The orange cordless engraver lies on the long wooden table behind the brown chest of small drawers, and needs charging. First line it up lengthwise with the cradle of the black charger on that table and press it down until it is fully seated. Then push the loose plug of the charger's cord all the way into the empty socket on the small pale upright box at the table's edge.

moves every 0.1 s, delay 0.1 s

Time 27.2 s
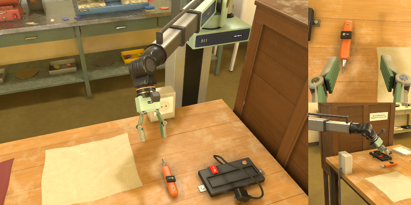C537 R502655405516573434405494470060e504612465

R526532481496507492500
R514533490497504495500
R505525497
R501515500
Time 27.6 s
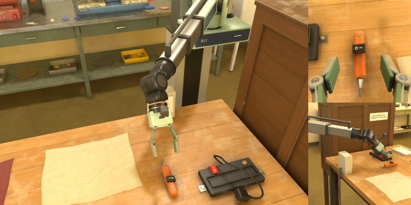C537 R509665400517569430403500476060e509623463

hold
hold
hold
R500501500500500500497
R500506499
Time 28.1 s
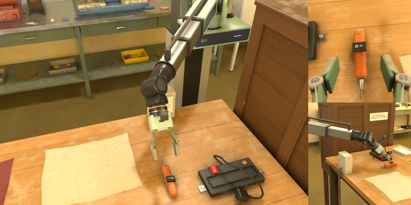C537 R509667400518569430403500476060e509624463

R500512499500500500491
R500523498
R500531497500500500497
R500534497
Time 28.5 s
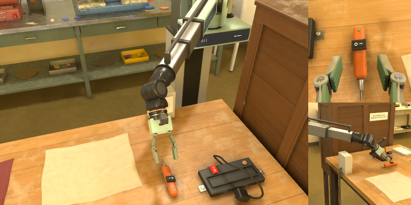C537 R509673400518569430403500476048e509630462

R500532498
R500524500
R500515501
R500508500
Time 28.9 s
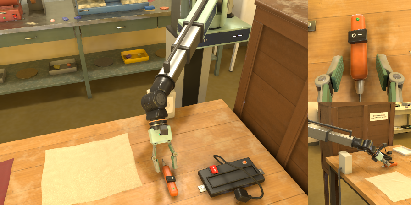C537 R509682399518569430403500476048e509638462

hold
hold
R500500500
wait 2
R500500500500501500460
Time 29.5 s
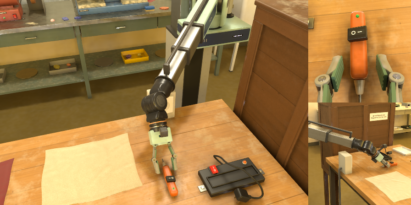C537 R509683399518569430403500476048e508638461

R500500500500501500460
R500500500500500500460
R500500500500500500467
hold
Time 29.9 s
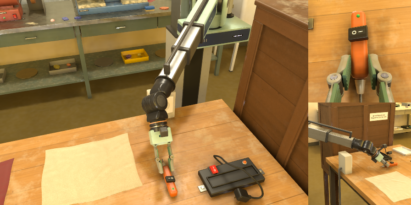C537 R509683399517569430403500476025e509638462

hold
R500498500
R500493500
R501486499500498500500
R503477498500494500500
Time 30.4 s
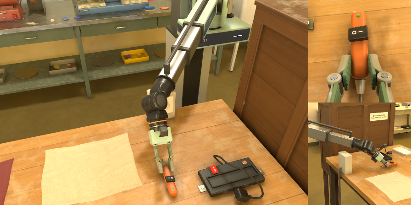C537 R509681399517569430403500476025e509636461

R506474495500489500500
R509475493500483500500
R512480491500479500500
R513486491499477500500
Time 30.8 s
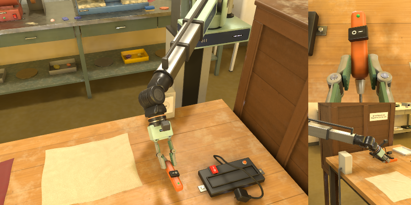C537 R511673397528570434408500461025e505629457

R514492491499476500500
R513495491499476500500
R513497490500476500500
R513498490500476500500
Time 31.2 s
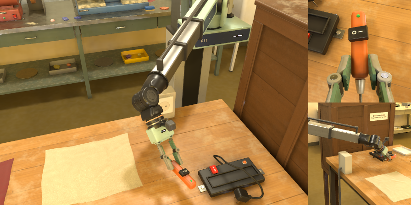C537 R516671394545570444422499437025e500628449

R513499490500476499500
R513500491500476499500
R513500491500476500500
R513500491500476500500
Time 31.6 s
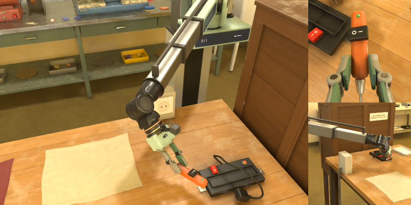C537 R520671391559569459443500418025e497628437

R513499491500476500500
R512500491500476500500
R512500491500476500500
R512500491500476500500
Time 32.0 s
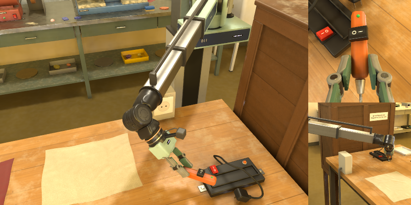C537 R525671388568570476468499405025e496628424

R512500491500476499500
R513500491501476499500
R513500491500476500500
R512501491500476500500
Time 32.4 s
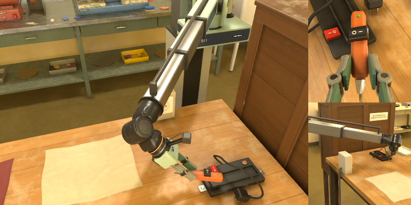C537 R529671385572570496495500400025e497628410

R511501491500476500500
R511501491500477500500
R510501492501480500500
R507501494500484500500
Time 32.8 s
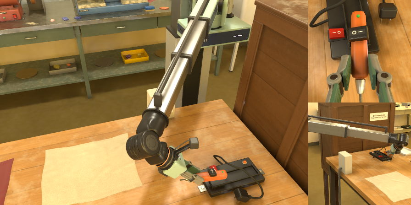C537 R533672382570570515521500402025e501629397

R505500496500490499500
hold
hold
hold
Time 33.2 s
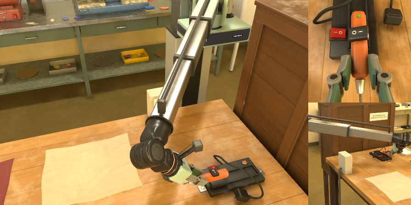C537 R534672381569569521530500405025e502629393

R504503502
R510505503
R518507506
R524507508
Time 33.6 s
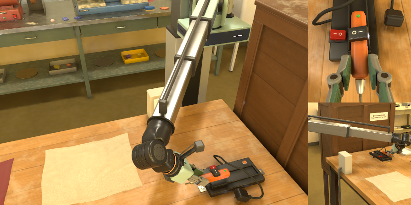C537 R537673382569569521530500405025e505630393

R529505510
R531503510
R532502510
R531502509
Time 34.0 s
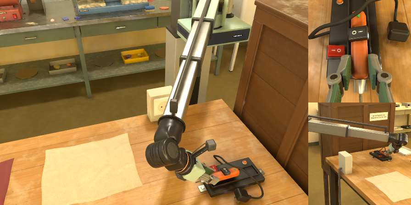C537 R547674385569569521530500405025e514632397

R527503509
R525504507
R521504506
R517505505
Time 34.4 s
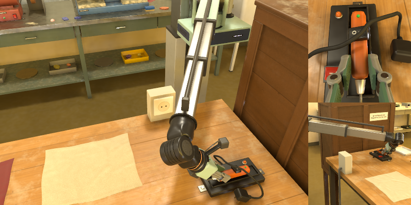C537 R555676388569569521530500405025e522633400

R512506504
R508507503
R504507501
R502506501
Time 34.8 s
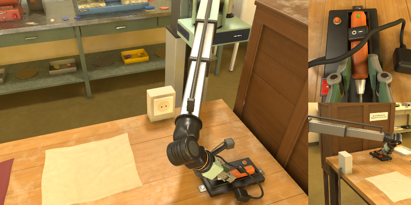C537 R559678389569569521530500405025e525635401

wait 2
R500503500
R500501500500500501512
R501500500
hold
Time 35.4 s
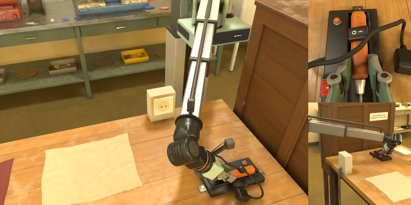C537 R559678389569569521530500405027e525635401

hold
R499499500
R497497499
R493493498
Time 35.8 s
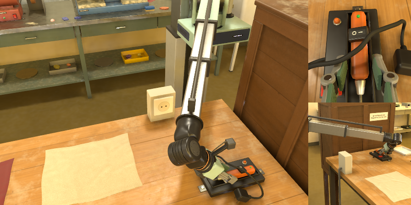C537 R559678389569570521530500405037e525634401

R488487495
R485483492500501501506
R487482486499503504500
R494483481499505508513
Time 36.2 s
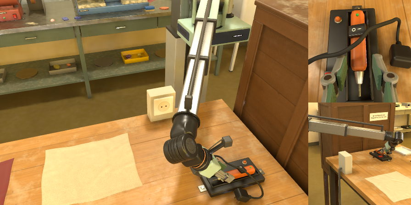C537 R555673387568571520529500404038e522629399

R503486476498508512500
R511489472497510515505
R515492471496511516500
R515494471496511516500
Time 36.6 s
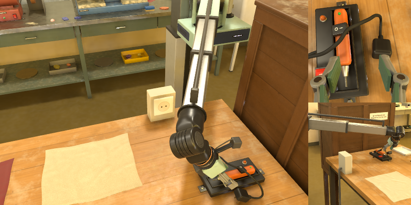C537 R557669378558581512519501402056e529621396

R511495477497509513500
R509496484498506509500
R505498491499503505500
R502499496499502503503
